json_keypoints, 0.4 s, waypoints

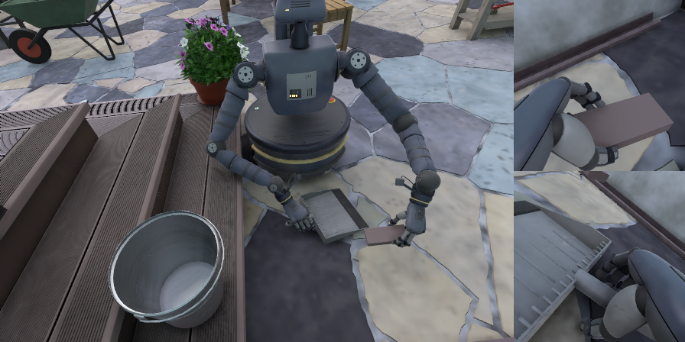R 497 -33 23, 10 27 -96, 84 48 23, 50, tips 15 11 125, 21 87 125, 4 65 122, -14 65 119, -29 67 110. L 651 256 143, -5 -42 -91, -99 12 0, 54, tips 14 -12 125, 23 -81 125, 6 -81 125, -10 -43 56, -22 -41 51. Camera 1134 -191 1044, -69 -3 -72, 5 99 -9
{"right": {"points": [484.5, -65.5, 138.1, 467.2, -49.8, 15.3, 526.4, -15.9, 31.3], "thumb": [14.6, 11.0, 124.5], "index": [20.9, 86.8, 125.4], "middle": [4.0, 65.3, 122.4], "ring": [-13.6, 65.0, 119.1], "little": [-28.8, 66.6, 109.7]}, "left": {"points": [656.3, 306.0, 252.3, 614.0, 260.6, 143.2, 687.4, 251.7, 143.4], "thumb": [14.5, -12.1, 124.6], "index": [23.3, -81.4, 125.3], "middle": [5.7, -80.6, 125.2], "ring": [-9.8, -42.7, 56.0], "little": [-21.7, -41.3, 50.9]}}

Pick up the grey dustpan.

{"right": {"points": [483.8, -65.9, 136.4, 477.3, -44.0, 16.5, 515.4, -22.2, 26.9], "thumb": [17.7, 27.4, 122.5], "index": [20.8, 87.0, 125.4], "middle": [4.6, 46.5, 111.9], "ring": [-11.0, 46.2, 110.3], "little": [-23.0, 49.0, 104.3]}, "left": {"points": [657.0, 305.7, 253.1, 621.3, 259.6, 144.1, 680.3, 252.6, 143.9], "thumb": [18.7, -47.9, 115.7], "index": [22.7, -62.0, 122.3], "middle": [5.4, -62.8, 120.1], "ring": [-9.9, -43.0, 56.0], "little": [-21.3, -41.3, 50.9]}}
